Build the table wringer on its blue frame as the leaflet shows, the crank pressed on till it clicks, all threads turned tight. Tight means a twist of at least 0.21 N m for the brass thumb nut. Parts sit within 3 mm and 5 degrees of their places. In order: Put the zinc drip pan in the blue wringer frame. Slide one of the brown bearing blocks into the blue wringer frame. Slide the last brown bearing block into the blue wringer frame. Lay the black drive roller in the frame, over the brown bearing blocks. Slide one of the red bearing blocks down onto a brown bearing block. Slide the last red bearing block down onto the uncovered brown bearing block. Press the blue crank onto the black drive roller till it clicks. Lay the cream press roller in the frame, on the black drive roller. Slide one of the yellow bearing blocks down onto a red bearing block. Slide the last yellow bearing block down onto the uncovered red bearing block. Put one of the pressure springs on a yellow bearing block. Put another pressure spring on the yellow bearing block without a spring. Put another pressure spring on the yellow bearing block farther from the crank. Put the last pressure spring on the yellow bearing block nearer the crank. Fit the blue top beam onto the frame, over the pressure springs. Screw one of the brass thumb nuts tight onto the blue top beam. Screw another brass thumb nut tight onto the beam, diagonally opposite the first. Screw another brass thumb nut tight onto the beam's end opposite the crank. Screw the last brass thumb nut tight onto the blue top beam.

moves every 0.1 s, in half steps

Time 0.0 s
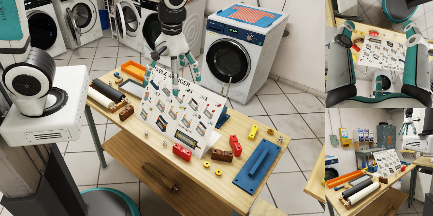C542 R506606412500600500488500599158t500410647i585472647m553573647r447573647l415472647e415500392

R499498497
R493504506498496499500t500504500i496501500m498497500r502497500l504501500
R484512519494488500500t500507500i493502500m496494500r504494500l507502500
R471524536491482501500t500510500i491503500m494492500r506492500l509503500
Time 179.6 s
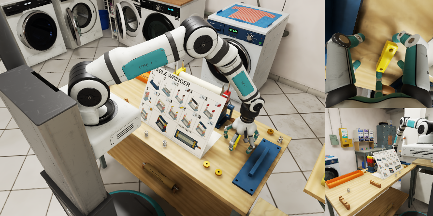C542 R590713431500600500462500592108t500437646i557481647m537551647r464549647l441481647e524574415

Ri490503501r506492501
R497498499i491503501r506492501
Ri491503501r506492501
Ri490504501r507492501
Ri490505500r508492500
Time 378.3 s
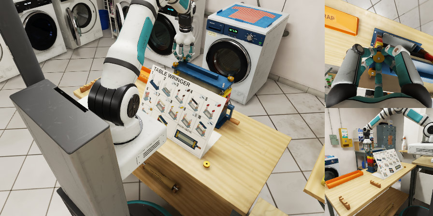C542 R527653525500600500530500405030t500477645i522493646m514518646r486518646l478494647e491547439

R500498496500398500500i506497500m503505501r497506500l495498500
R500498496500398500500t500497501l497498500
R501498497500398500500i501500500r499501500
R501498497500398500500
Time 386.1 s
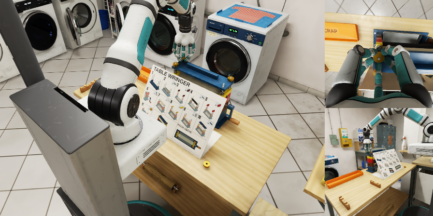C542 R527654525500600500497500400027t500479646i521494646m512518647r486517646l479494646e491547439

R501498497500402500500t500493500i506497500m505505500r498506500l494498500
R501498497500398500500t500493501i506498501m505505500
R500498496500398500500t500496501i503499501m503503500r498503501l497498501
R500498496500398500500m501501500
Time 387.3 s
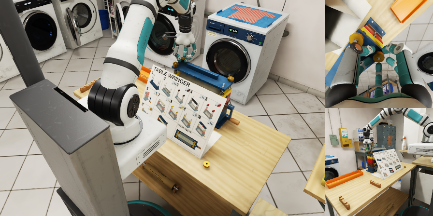C542 R527654525500600500572500569040t500472647i526491646m517522646r483522646l474492647e491547439

R500498496500398500500
R500498496500398500500
R501498497500396500500
R501498497500396500500
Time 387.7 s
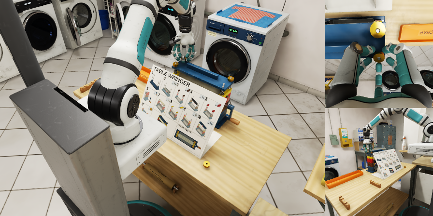C542 R527654525500600500503500600040t500472647i526491646m517522646r483522646l474492647e492547439

R499498498500398500500
R498496496500398500500
R500496496500398500500
R501498497502398499500
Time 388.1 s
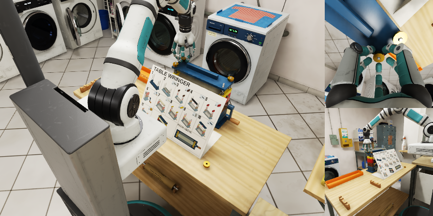C542 R526654525500600500439500580040t500472647i526491646m517522646r483522646l474492647e491547439

R501498497502398499500
R500498496500398500500
R500498496500396500500
R501498497500396500500
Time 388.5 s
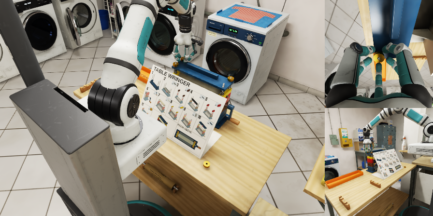C542 R527654525500600500400500505040t500472647i526491646m517522646r483522646l474492647e491547439

R501496497500398500500
R498498496500398500500
R498498496502404499500
R501498497502414499500
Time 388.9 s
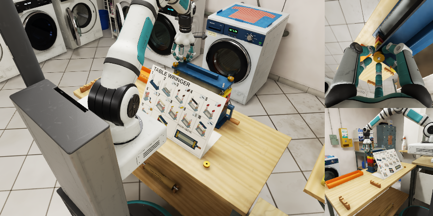C542 R526654525500600500424500435040t500472647i526491646m517522646r483522647l474492647e491547439

R501496497500436500500
R501498497500470500500
R500498496500492500500
hold
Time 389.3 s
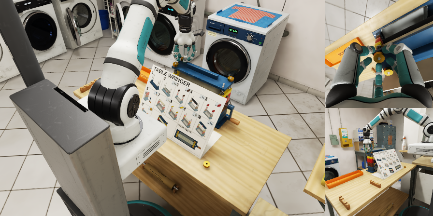C542 R527654525500600500446500416040t500472647i526491646m517522646r483522647l474492647e491547439

hold
R501498497500502500500t500503500i497501500m498498500r502498500l504501500
R501498497500504500500t500505500i496502500m497497500r503496500l505501500
R499498498500506500500t500505500i496502500m497497500l505502500
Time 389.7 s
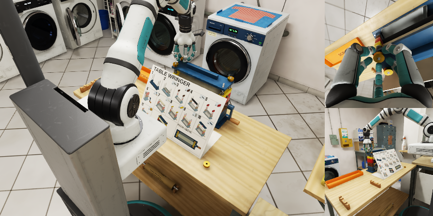C542 R527654525500600500445500416036t500475647i524492647m515521646r485521647l476492647e491547439

R498498496500510500500t500505500i495502500m497496500r503496500l506502500
R500498496500526500500t500505500i495502500m497496500r503496500l505502500
R501496497502548499500t500505500i495502500m497496500r503496500l506502500
R501498497502574499500t500500499i499500500m497496500r500499500l501500499
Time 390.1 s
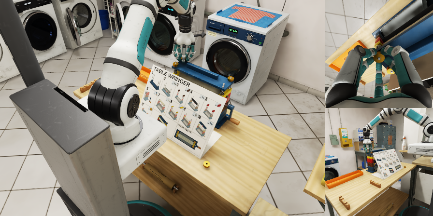C542 R527654525500600500429500429027t500479647i520493647m513517647r488518647l481495648e491547439

R500498496500594500500t500505497i493502496m496495497r504494496l508501496
R500498496500604500500t500513493i482506490m490486490r510484490l519505489
R501498497500606500500t500520488i474510482m484479482r516477482l528508481
R501496497500604500500t500521487i472511480m483477481r517475480l530508479
